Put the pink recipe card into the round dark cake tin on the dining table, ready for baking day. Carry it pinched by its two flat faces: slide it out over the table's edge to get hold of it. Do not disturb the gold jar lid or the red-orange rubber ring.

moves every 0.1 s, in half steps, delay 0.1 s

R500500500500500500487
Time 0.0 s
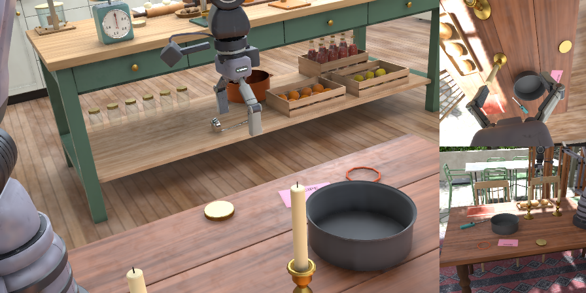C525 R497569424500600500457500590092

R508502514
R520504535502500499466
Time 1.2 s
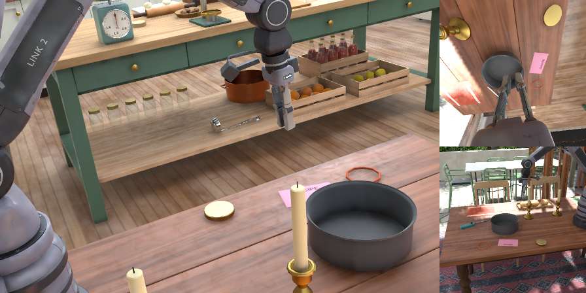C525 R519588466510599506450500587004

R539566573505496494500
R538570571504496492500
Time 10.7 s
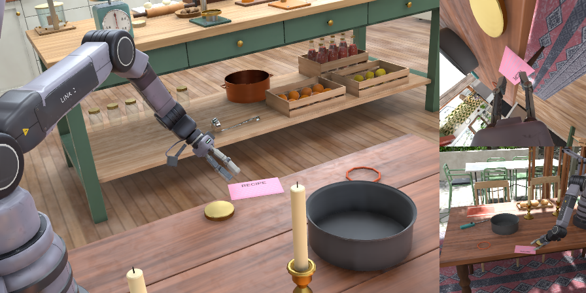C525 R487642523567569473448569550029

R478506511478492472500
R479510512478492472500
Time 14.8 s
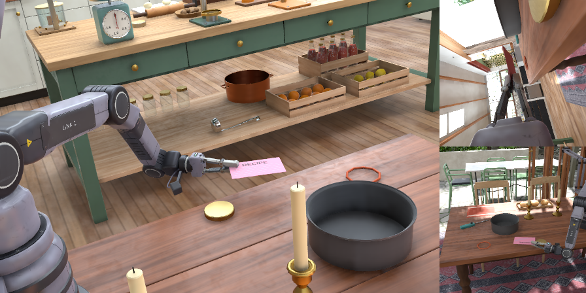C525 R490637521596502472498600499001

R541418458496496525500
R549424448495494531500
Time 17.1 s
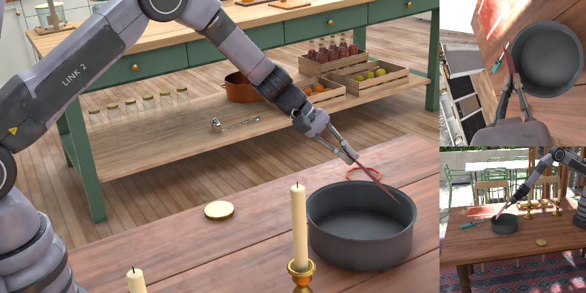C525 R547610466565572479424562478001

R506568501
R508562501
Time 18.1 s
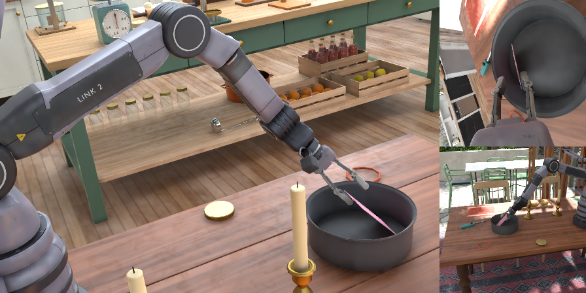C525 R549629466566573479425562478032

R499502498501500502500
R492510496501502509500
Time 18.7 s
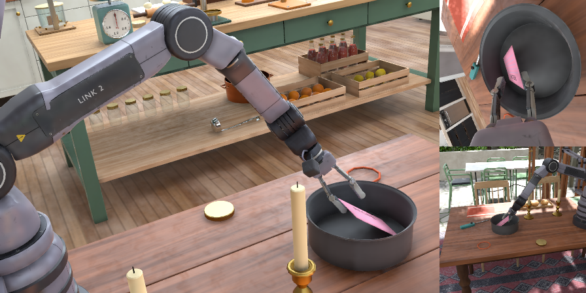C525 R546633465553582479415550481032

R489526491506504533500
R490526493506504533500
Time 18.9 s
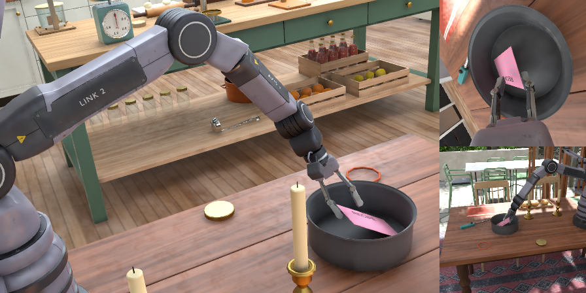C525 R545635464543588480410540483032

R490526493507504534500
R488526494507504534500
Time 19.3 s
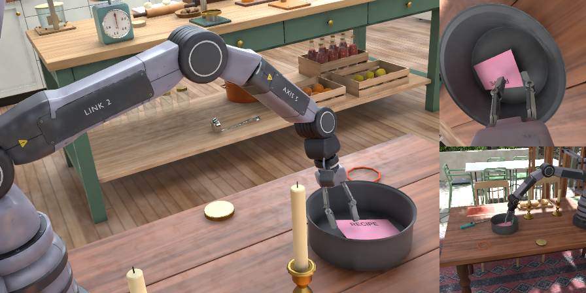C525 R543641462518597483402516488032

R484512494504502512500
R489508495502502506500
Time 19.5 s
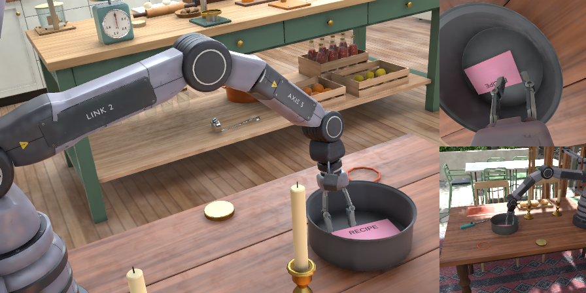C525 R541643461511598485401509489032

hold
hold
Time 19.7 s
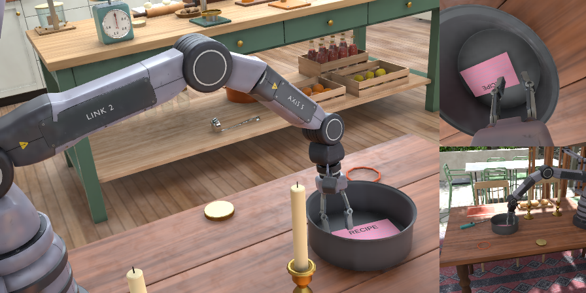C525 R540644461509598485401507490032

hold
R500480500
R500462500500500500508
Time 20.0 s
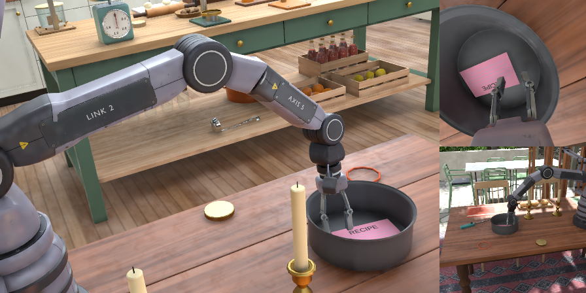C525 R540644461509598485401508490032

R498452501
R497448500500500500540
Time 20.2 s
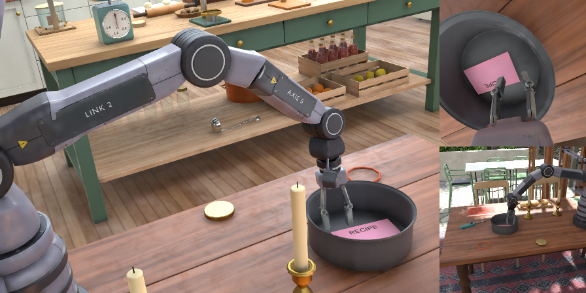C525 R540639461509598485401508490033

R498438501500500500540
R498428504500500500540
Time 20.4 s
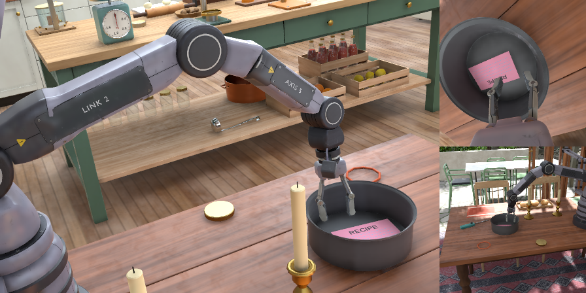C525 R540634461509598485401508490046

R495424506500500500538
R496424508
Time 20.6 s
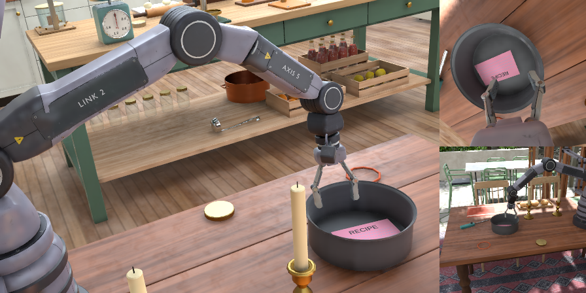C525 R540626461509598485401508490063

R495442506
R496458505
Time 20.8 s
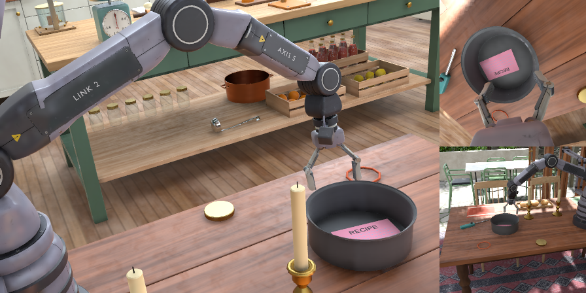C525 R539618462510598485401508490080

R498478504
hold
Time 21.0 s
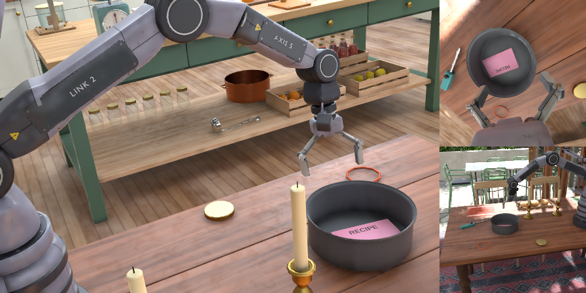C525 R539613463509598485401508490092

hold
hold
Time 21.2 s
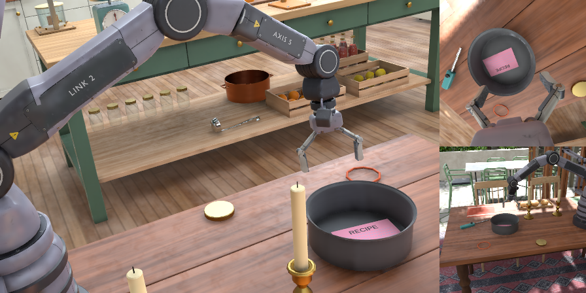C525 R539612463509598485401508490092

hold
hold
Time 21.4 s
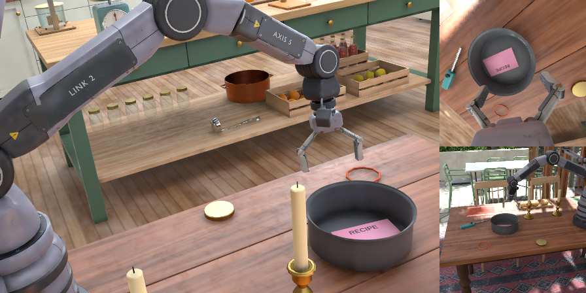C525 R539612463509598485401508490092

hold
hold
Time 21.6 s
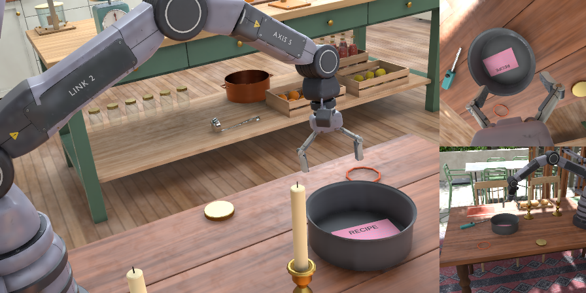C525 R539612463509598485401508490092

hold
hold
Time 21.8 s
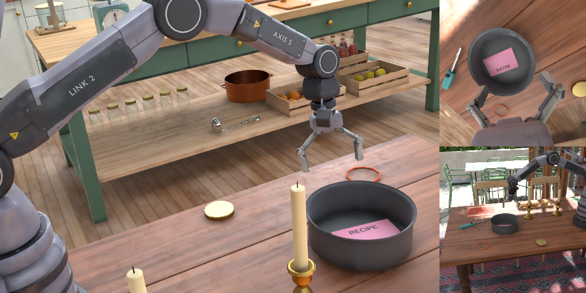C525 R539612463509598485401508490092

done
